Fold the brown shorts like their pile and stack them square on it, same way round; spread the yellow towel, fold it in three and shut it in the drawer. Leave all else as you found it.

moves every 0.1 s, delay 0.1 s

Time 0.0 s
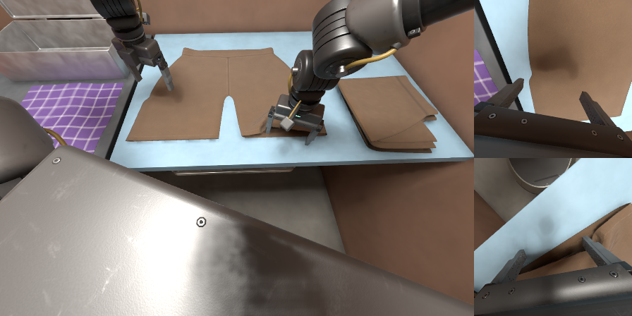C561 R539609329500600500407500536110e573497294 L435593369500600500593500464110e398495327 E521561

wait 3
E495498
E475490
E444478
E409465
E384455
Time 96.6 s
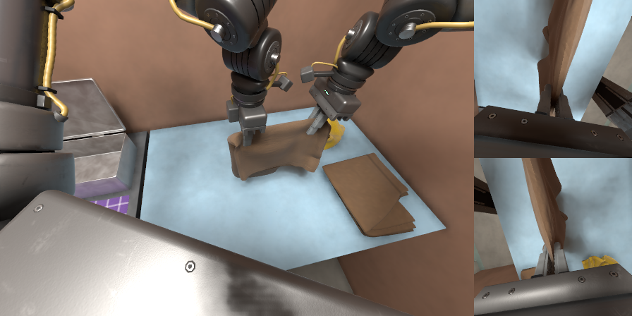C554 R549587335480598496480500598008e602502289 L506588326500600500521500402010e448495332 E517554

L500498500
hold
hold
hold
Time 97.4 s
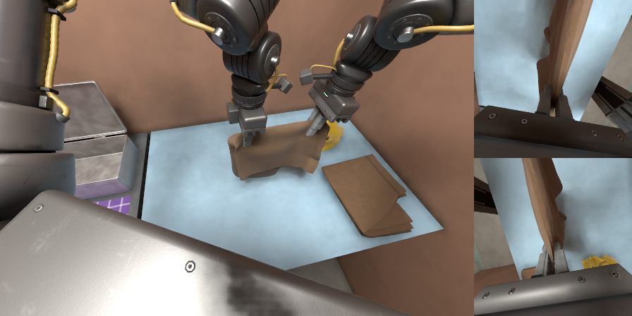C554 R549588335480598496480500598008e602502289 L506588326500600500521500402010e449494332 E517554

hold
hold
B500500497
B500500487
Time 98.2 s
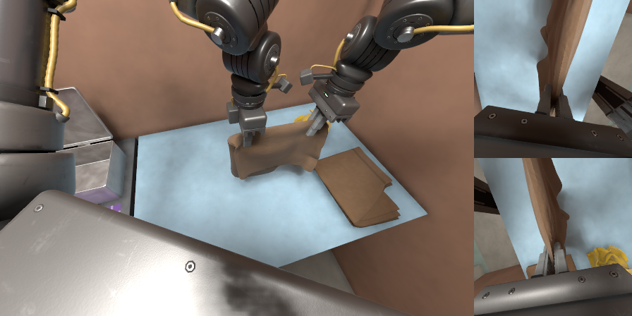C554 R550588335480598496480500598008e602502291 L507588326501600500520500402010e447494331 E517554

B500500427
R501499499 L500499499 B500500427
B500500430
B500500438
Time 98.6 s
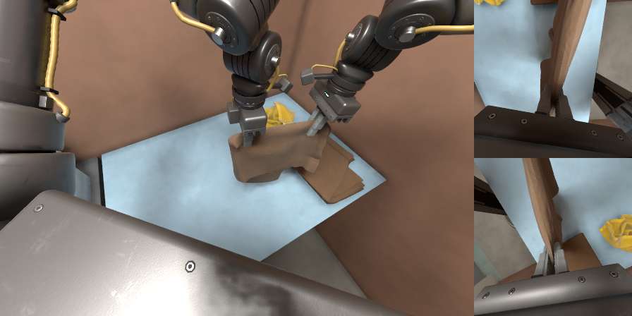C554 R550588335480598496479500598008e601502292 L507588326500600500520500402010e446494331 E517554

B500500448
R499499500 B500500461
B500500477
R497499501 L497500500 B503500492
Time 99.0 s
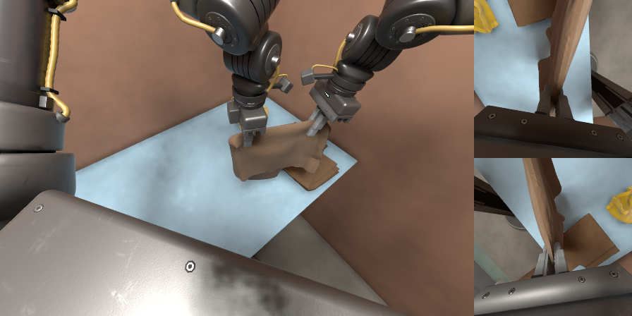C554 R550588335480598496479500598008e602502290 L506588326500600500520500402010e447494332 E517554

L496500500 B512500500
B523500501
L500501504 B527500501
B520500500
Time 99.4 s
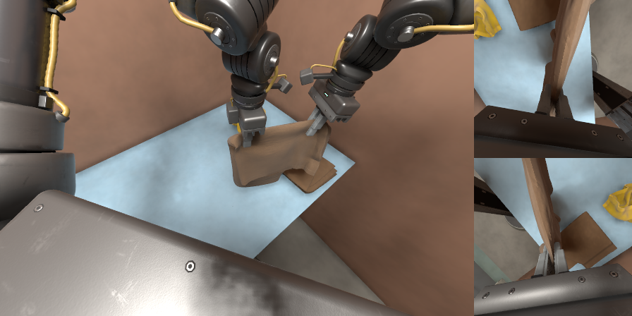C554 R550587335481598497479499598008e603502289 L507588326501600501520501402010e449494332 E517554

hold
R499497494
hold
hold
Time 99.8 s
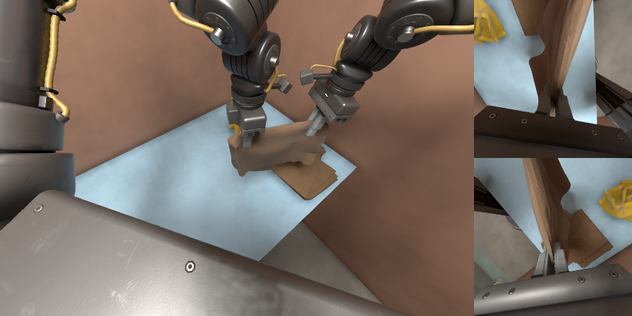C554 R549588334480598496479500598008e602502287 L506589325500600499520500402010e447494330 E517554

hold
hold
hold
hold
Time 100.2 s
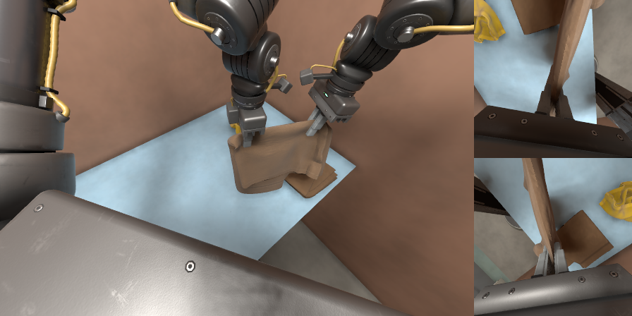C554 R549588335480598496479500598008e602502289 L506589326500600500520500402010e448494332 E517554

hold
hold
R499499499
hold
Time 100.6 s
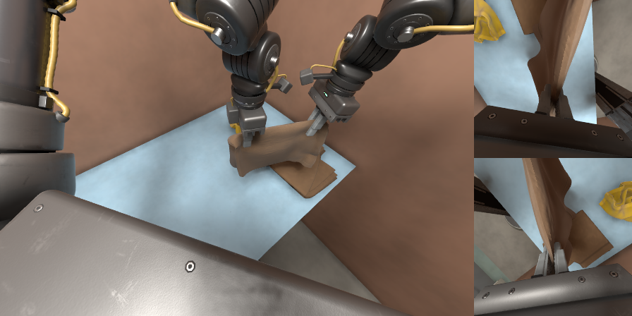C554 R550588335480598496479499598008e603502290 L506588326500600500520500402010e449494333 E517554

L501501502
R501500500
hold
hold
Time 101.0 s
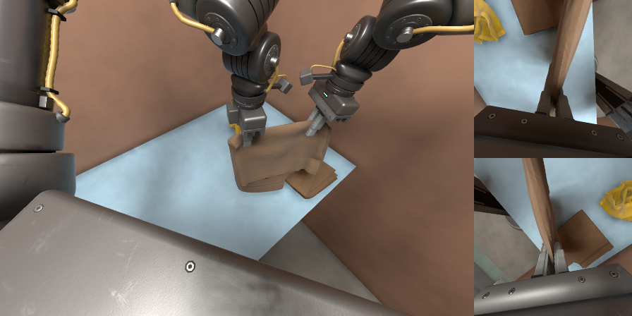C554 R549588335480598496479500598008e602502289 L506589326500600500520500402010e448494332 E517554

hold
hold
hold
hold
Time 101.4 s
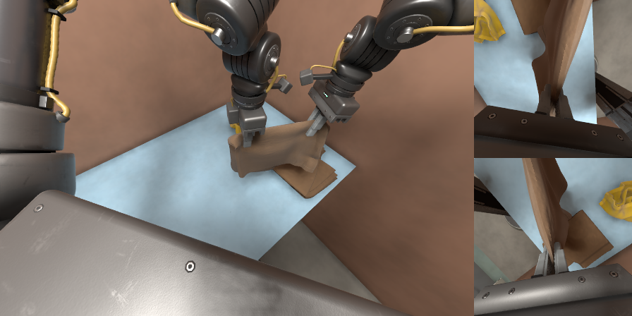C554 R549588335480598496479500598008e602502289 L506589326500600500520500402010e449494332 E517554

hold
hold
hold
hold
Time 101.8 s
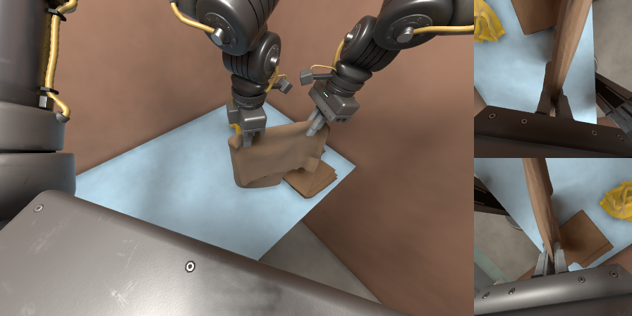C554 R549588335480598496479500598008e602502289 L506588326500600500520500402010e449494332 E517554

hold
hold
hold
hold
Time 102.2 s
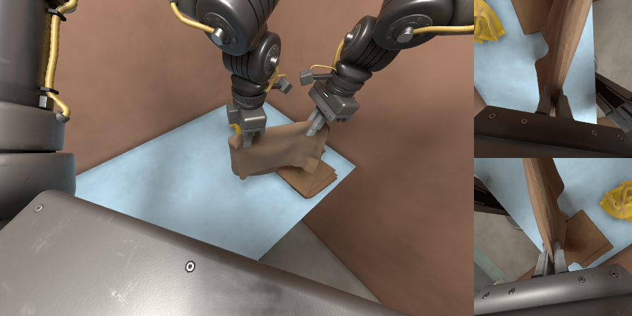C554 R549588335480598496479500598008e602502289 L506589326500600500520500402010e448494332 E517554

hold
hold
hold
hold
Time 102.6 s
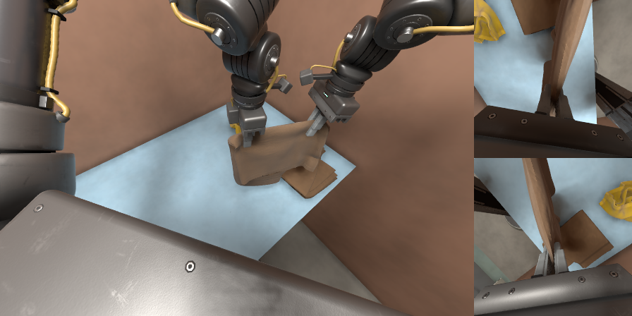C554 R549588335480598496479500598008e602502289 L506588326500600500520500402010e448494332 E517554

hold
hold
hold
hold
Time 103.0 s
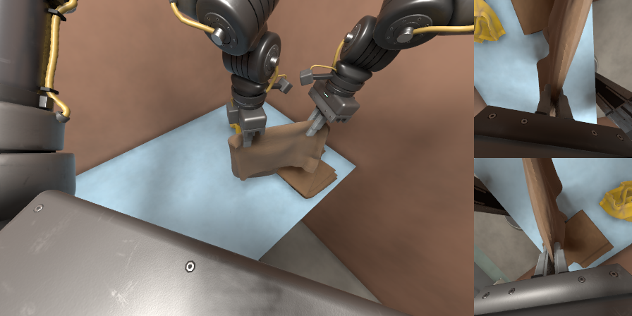C554 R549588335480598496479500598008e602502289 L506588326500600500520500402010e449494332 E517554

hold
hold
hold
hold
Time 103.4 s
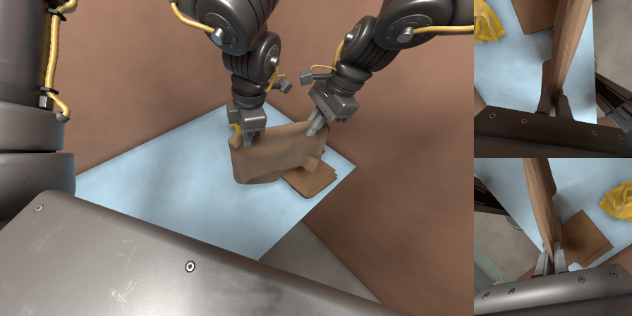C554 R549588335480598496479500598008e602502289 L506588326500600500520500402010e448494332 E517554

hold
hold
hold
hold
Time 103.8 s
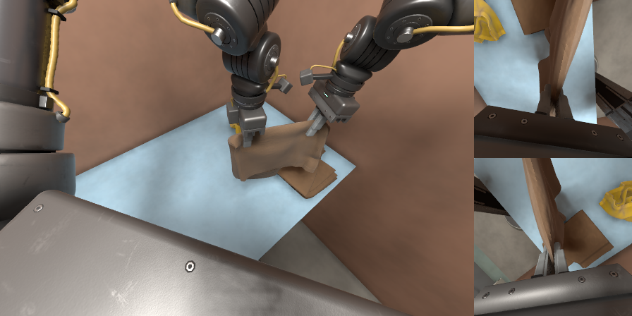C554 R549588335480598496479500598008e602502289 L506588326500600500520500402010e448494332 E517554

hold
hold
R504500501501502500500 L503499504501502500500
R508500503502504500500 L506499509502503501500
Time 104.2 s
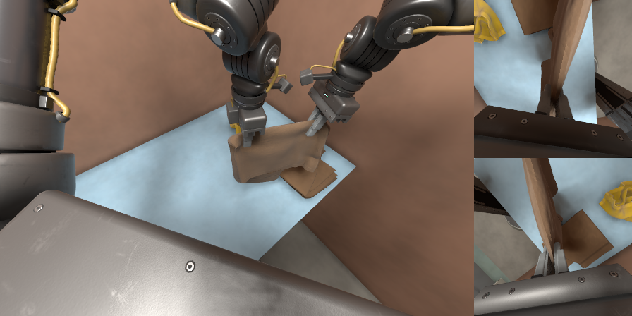C554 R550588335480598496480500598008e602502289 L506588326500600500520500402010e449494332 E517554

R511500504503506500500 L509499512503505501500
R513500505504506500500 L512499514504506501500
R515499505504507501500 L513499516505507500500
R515499506505508501500 L513499518505508500500
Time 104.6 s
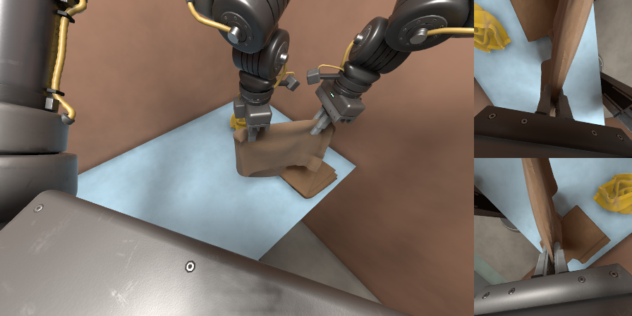C554 R554588337480598502487495599008e606502287 L510588331499600504512504401010e452494332 E517554

R516499507505509500500 L514499520506508500500
R517499507506509500500 L516499521506509500500
R519499508506510500500 L518499523507510500500
R520499508507511500500 L520499524507511500500e518499494
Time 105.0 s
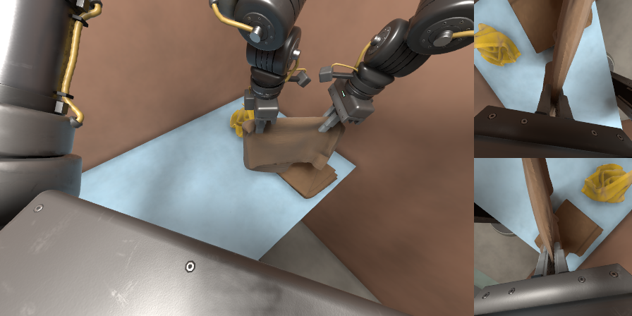C554 R562588340480597513501487599008e614504283 L518588341500599513499513401010e460495330 E517554

R521499509507511499500 L521499525507511500500e518500494
R521499509507512499500 L522499527507511499500e517502496
R521500509507512499500 L523499528508512499500e517504497
R521500510507512498500 L524499529508512498500e516505498
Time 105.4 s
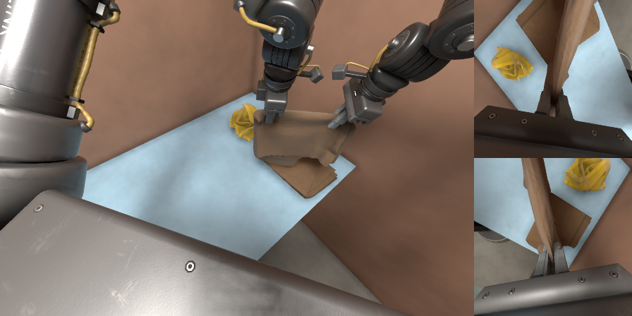C554 R569588344483596524515478596008e618505280 L525588350503598521485521403010e465495329 E517554

R521500510507513498500 L525500529508513498500e515507499
R521499510508513498500 L526500530508513497500e514508500
R520499510508513497500 L526499530508513497500e513508500
R520499511507513497500 L527499529508513497500
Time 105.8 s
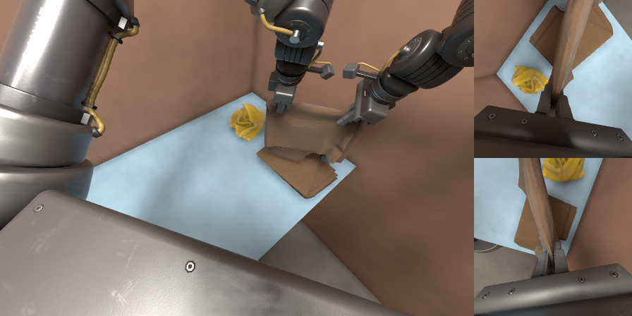C554 R578588348491593536531468590008e622506277 L536588362510595530469531410010e472498328 E517554

R519499511507512497500 L526499528508512497500
R519499511507512497500 L527500528507512496500
R518499510507512496500 L527499528507512496500
R517499510506512496500 L526499527507512496500
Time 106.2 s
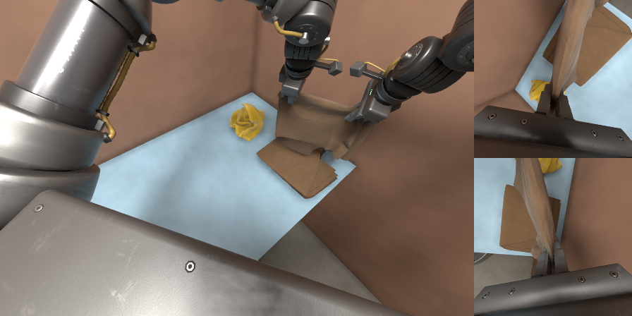C554 R586588352502589545544458579008e623506277 L547588374520591536456541420010e477502329 E517554

R515499510506512496500 L525499526507512495500e506517508
R515499510506512496500 L525499525506511495500e505520509
R514499510505511496500 L523499523505510495500e505521509
R513499510505510496500 L522499522505510496500e506521508
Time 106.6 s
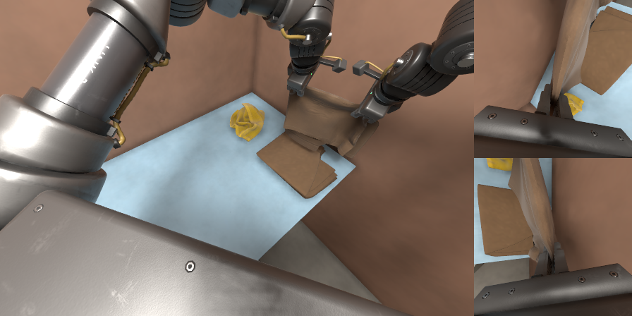C554 R592588357515585551554450568008e621506279 L558588384531587539446550432010e481509331 E517554

R512499508504509496500 L521499520505509496500
R511499507504508496500 L520499518505508496500
R510499507504507496500 L518499516504507496500
R509499506503507497500 L516498514503507496500
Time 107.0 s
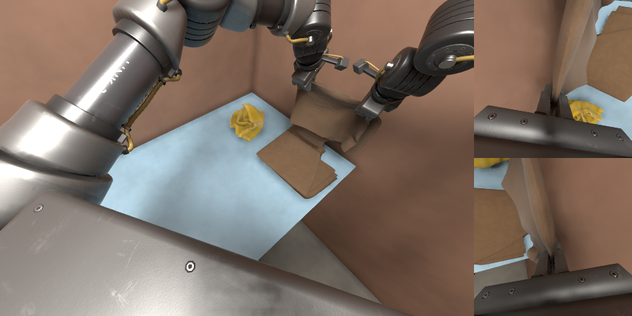C554 R597588360525581553559444558008e617506282 L566588392540583540441556442010e484517333 E517554

R507499505503506497500 L514499512503506497500
R505500504502505498500 L511499510503505497500e505514503
R503500502501503498500 L506499506e502511503
hold
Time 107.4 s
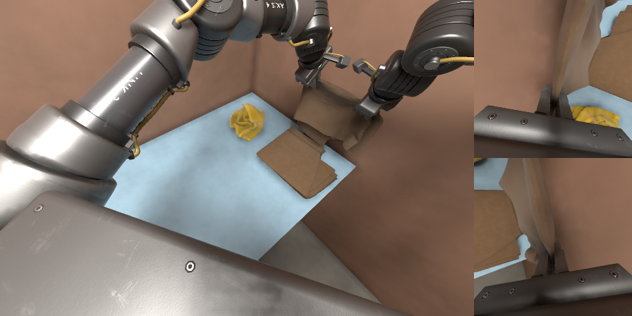C554 R600588362532578553561440552008e614507285 L571588396546580539439561449010e487522334 E517554

hold
L499499499500500500500
hold
hold
